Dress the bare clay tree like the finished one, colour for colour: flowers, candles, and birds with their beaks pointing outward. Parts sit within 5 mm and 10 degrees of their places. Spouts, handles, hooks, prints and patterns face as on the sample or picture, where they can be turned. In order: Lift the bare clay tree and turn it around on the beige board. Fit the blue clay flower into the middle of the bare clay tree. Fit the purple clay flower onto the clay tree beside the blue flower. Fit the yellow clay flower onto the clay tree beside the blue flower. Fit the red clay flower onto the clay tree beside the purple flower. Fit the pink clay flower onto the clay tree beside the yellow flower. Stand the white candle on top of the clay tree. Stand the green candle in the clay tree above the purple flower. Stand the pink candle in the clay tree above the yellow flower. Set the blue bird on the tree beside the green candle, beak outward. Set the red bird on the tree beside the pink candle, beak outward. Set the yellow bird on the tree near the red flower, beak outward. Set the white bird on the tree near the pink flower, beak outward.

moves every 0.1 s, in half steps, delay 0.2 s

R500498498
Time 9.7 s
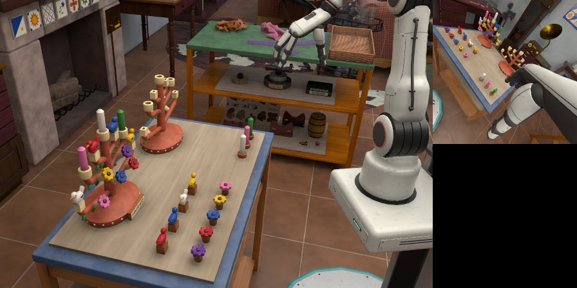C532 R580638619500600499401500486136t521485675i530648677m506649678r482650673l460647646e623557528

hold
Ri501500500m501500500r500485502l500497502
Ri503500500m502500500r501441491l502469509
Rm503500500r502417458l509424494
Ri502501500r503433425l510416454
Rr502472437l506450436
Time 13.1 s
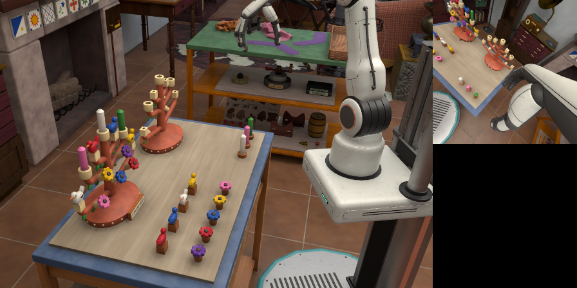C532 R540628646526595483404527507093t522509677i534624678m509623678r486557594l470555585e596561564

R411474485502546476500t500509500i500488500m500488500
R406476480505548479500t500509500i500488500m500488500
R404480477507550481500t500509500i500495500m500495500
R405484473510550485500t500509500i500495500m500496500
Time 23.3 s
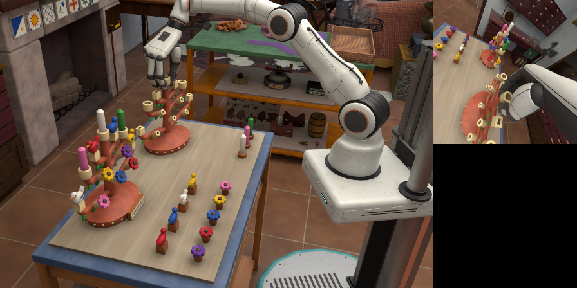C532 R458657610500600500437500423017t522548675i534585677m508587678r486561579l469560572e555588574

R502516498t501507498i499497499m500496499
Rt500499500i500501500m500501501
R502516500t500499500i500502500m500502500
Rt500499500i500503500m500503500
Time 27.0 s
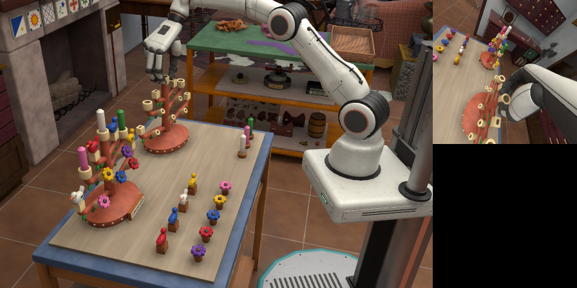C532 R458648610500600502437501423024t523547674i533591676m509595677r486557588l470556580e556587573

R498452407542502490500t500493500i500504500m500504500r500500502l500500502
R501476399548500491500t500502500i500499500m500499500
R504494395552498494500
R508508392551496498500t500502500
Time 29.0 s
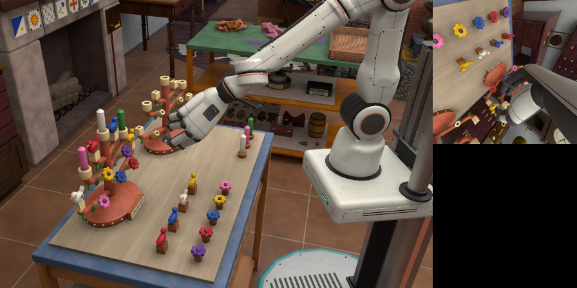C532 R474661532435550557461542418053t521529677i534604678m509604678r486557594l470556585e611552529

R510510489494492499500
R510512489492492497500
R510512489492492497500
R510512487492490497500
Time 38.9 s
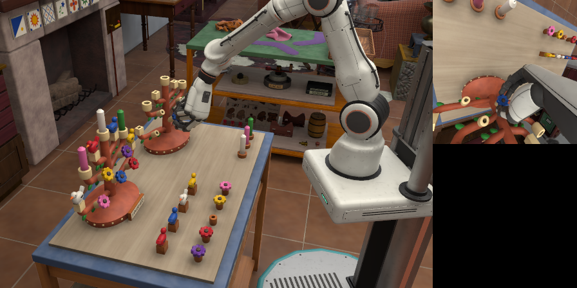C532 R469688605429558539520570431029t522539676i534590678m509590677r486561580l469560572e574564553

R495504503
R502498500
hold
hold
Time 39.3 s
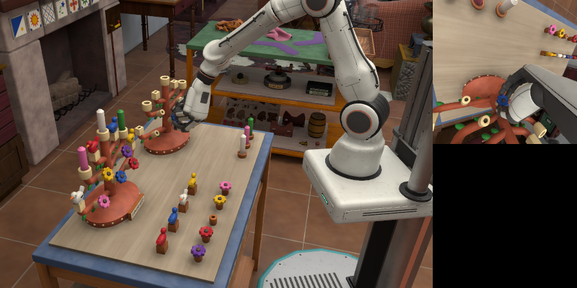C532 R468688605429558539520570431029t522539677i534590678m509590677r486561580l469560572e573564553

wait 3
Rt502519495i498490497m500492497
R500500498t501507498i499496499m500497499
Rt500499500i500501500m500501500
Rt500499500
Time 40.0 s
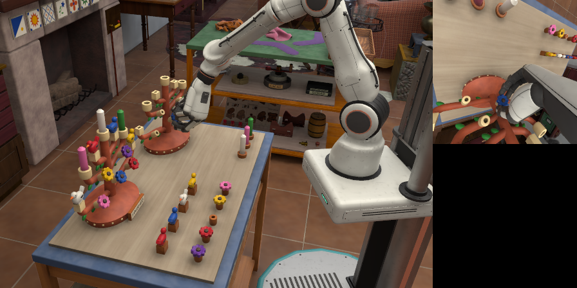C532 R468688605429558539520570431030t522539677i534590678m509590677r486561580l469560572e574564553

R500498500t500499500i500502500m500502500
Rt500499500i500502500m500502500
Rt500496500i500506500m500506500r500499501l500499501
R505496497t500492500i500511500m500510500r500497504l501497504
R518486491t500494500i500509500r500498504l502496506
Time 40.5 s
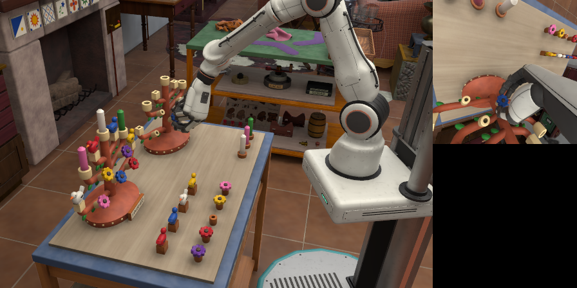C532 R468688605429558539520570431036t521536677i534593678m509593678r486561580l469560572e574564553

R530476476498500500500t500498500r500498509l501499506
R543468454498500498500l501499504
R549468431497500493500r500500505
R546472408494498487500r500500503l500500502
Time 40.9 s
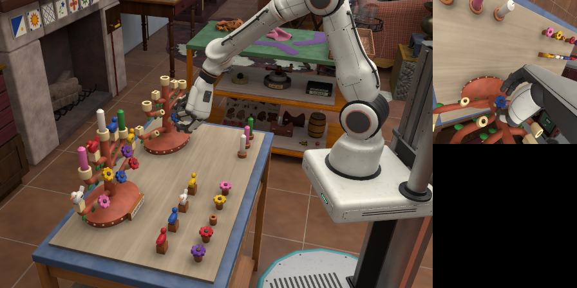C532 R471686602429559539520569431051t521530677i534603678m509602678r486558586l469556578e577562551

R539482393493498483500r500500503l500500502
R529490387491498480500l500500502
R522496384489498480500r500500502l501500503
R518500383487496480500
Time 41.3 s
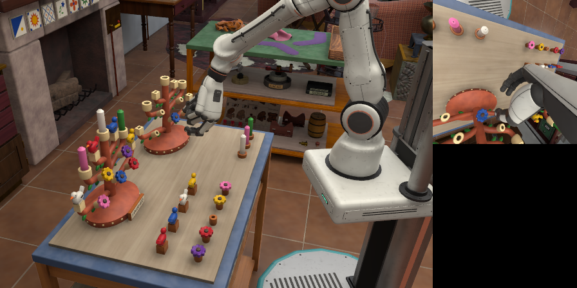C532 R482680581435567536527565429051t521530677i534603678m509603678r486558592l469556582e589555539

R514502381487496478500
R510504384487496478500
R506504384487496478500
R506506380487496478500
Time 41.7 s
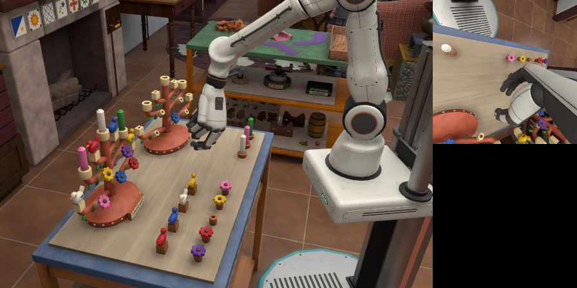C532 R486681559444577530536556425051t521530677i534603678m509603678r486558594l470556584e590555535

R504506381487496478500
R502508381487496478500
R500508383485496478500
R500508383485496478500
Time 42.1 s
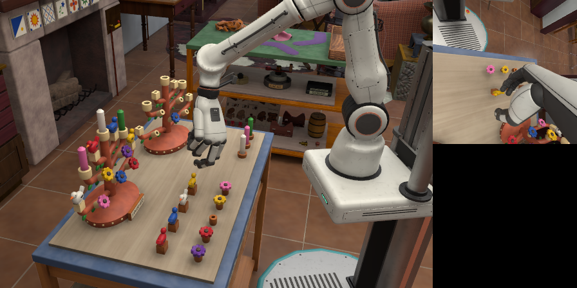C532 R489682533457587523546544422051t521530677i534603678m509603678r486558594l470556584e585556531

R500508383485496478500
R500510381485496478500
R500512383485496478500
R500514383485496478500
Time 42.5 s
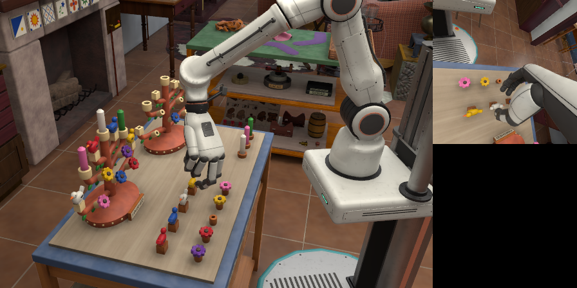C532 R490684504474595514555527421051t521530677i534603678m509603678r486558594l470556584e572561525

R502516383487496478500
R503520385487496478500
R504528391487496480500
R504534410490498486500
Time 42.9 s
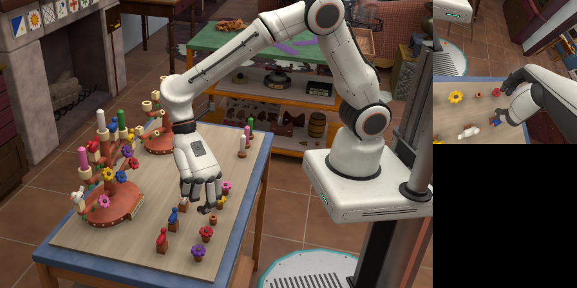C532 R491687482488599507559513421051t521530677i534603678m509603678r486558594l470556584e563567519

R505534428493500491500
R504530450495500495500
R503524468
R502514486
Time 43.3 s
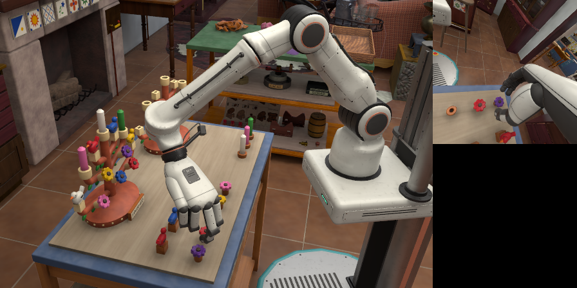C532 R493694462500600502562502421051t521530677i534603678m509603678r486558594l470556584e553576510

hold
hold
hold
hold
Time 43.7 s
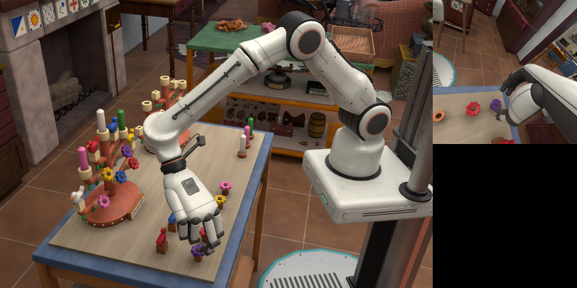C532 R493697457500600501562500421051t521530677i534603678m509603678r486558594l470556584e551578508

hold
R501498504
hold
hold
hold
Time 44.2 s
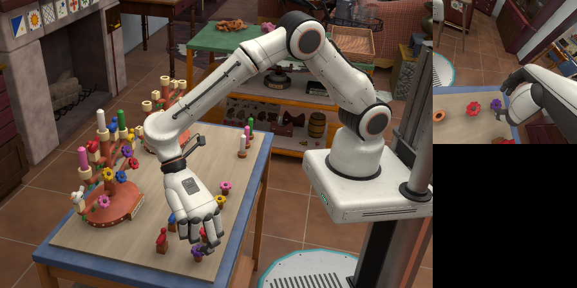C532 R493697457500600500562500421051t521530677i534603678m509603678r486558594l470556584e551578509

R501510504
R499522504
R499534504
R497538504500502500500t500503500i500497500m500498500
R499532504t500505500i500495500m500496500
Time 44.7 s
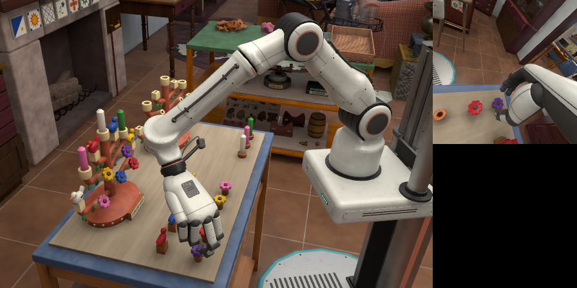C532 R493701458500600500562500421051t521530677i534603678m509603678r486558594l470556584e550579508

R502520502t500507500i500492500m500493500
R502510502t500510500i500489500m500489500
Rt500507500i500493500m500493500
R502500502t500505499i499497499m500498499r500500499l500500499
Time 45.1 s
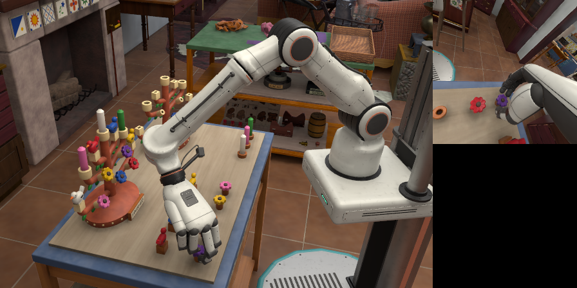C532 R493707458501600500561500421038t522537677i534596678m509597678r486558594l470556584e548582508

Rt501514496i499495498m500496498r500500496l500500496
Rt502523493i498490497m500491496l501500496
Rt502522493r500500496l501501496
R502496500t502522494i498487497m499488496r500500496l501501496
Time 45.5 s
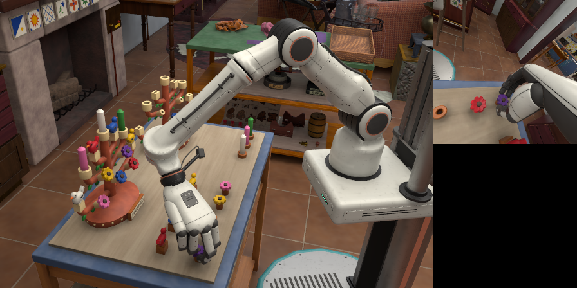C532 R493708458500600500561500421031t522541676i534593678m509594677r486558591l470556582e547582508

R502476500r500500496
R502452502t501522494r500501496l500501497
R501422506495506503500t501523493m500489496r500501496l500501497
R500402514489514504500
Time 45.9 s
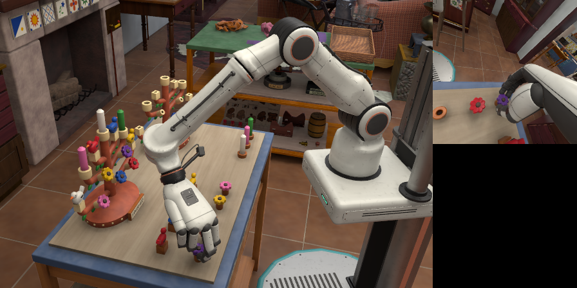C532 R493705458500600500561500421030t522541676i533592678m508593677r486557586l470557577e548581508

R497398530480530501500i499488496r499501496l500501497
R495410544470542497500
R490426553466550495500
R487440557469552493500r500502498l500501499
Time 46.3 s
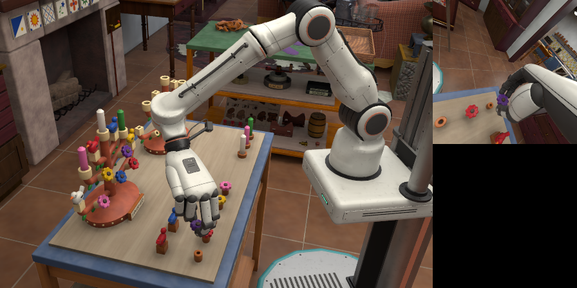C532 R492683462497599487544489411029t521541676i534592678m509593677r486559581l469559573e561568518

R487452559469552491500
R487460561471552492500
R484466566471554494500
R482470566471554494500
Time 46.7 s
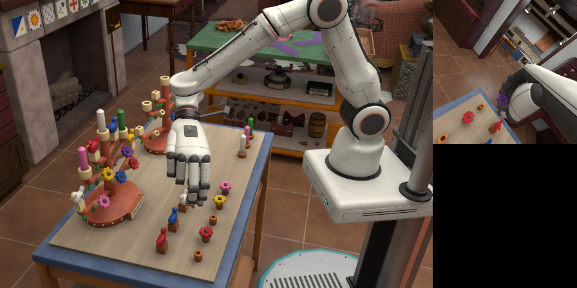C532 R488671473493594466506466406029t521541676i534592678m509593677r486560579l469560572e570562528

R482474568473554494500
R481476570475554494500
R479480572475554494500
R477484573474554496500
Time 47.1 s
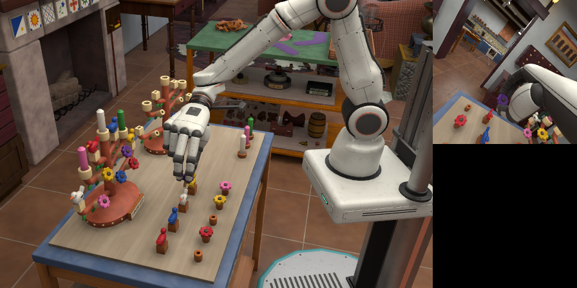C532 R483665485483587453472450418029t521541676i534592678m509593677r486560579l469560572e576559533

R476486575474554496500
R474486579474556496500
R473490583476556496500
R471492585476556498500
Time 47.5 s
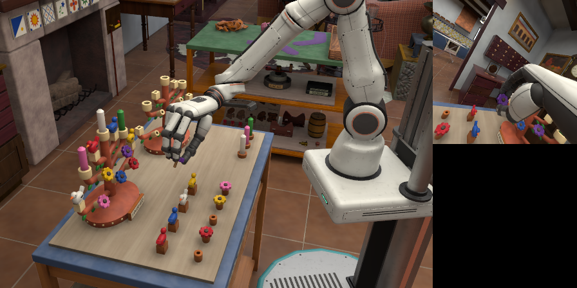C532 R477661501465578447441438448029t521541676i534592678m509593677r486560579l469560572e582557536

R470494589478556499500
R470496593478558499500
R469496594478558499500
R471498597478558499500
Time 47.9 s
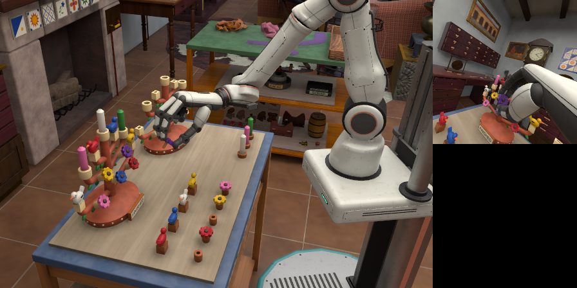C532 R469659520446569453426434488029t521541676i534592678m509593677r486560579l469560572e586556538

R473498599478558501500
R477500600478558501500
R483502601478558501500
R491502600478558501500
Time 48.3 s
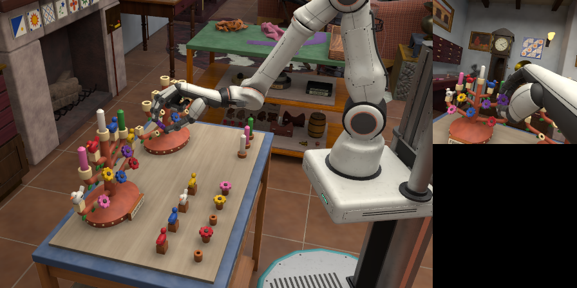C532 R462658542429563468429436531029t521541676i534592678m509593677r486560579l469560572e586556538

R500502593476558500500
R509502590476558500500
R517500586473556502500
R526500581473556504500
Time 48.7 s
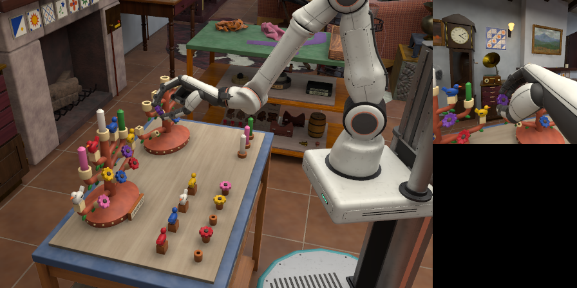C532 R460659565420559488450446568029t521541676i534592678m509593677r486560579l469560572e585556537

R533500574471556506500
R538500567469554505500
R541502561467552507500
R542504555467550507500
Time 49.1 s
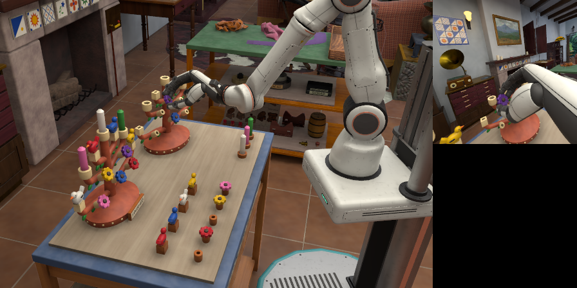C532 R466659583418556509484463592029t521541676i534592678m509593677r486560579l469560572e586556535

R543506553466550509500
R541508551464550511500
R537512550464548513500
R531516551466546513500
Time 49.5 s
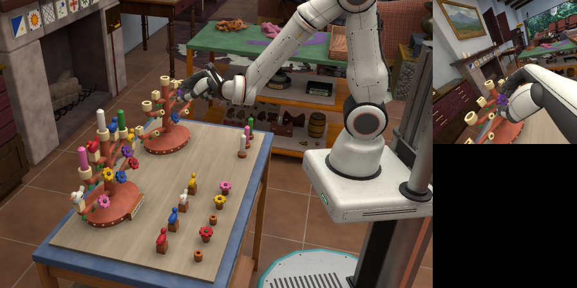C532 R477661598421556526526492596029t521541676i534592678m509593677r486561579l469560572e589555534

R522524554468544511500
R512528554472538508500
R501528549483528506500
R494524538492516501500
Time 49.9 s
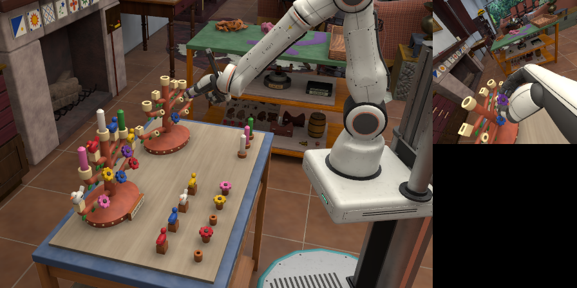C532 R482666610426556537554517582029t521541676i534592678m509593677r486561579l469560572e585556536

R495514519496508499500
R499502506
hold
hold
